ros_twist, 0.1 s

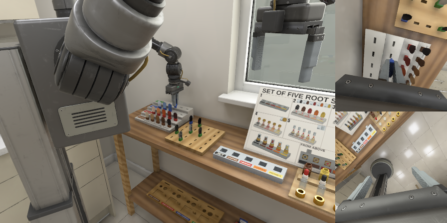R 429 -325 472, 0 0 -100, 0 -100 0, 110. L 516 420 115, 0 1 -100, -89 -45 0, 11. Base. Camera 54 -639 584, 33 85 -41, 92 -38 -6

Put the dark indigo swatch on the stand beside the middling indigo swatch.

right_twist: {linear: {x: 0.000, y: 0.000, z: 0.000}, angular: {x: 0.00, y: 0.00, z: 0.00}}
right_gripper: {position: 0.110}
left_twist: {linear: {x: -0.001, y: -0.007, z: -0.107}, angular: {x: 0.00, y: 0.00, z: 0.00}}
left_gripper: {position: 0.000}
cmd_vel: {linear: {x: 0.000, y: 0.000}, angular: {z: 0.00}}
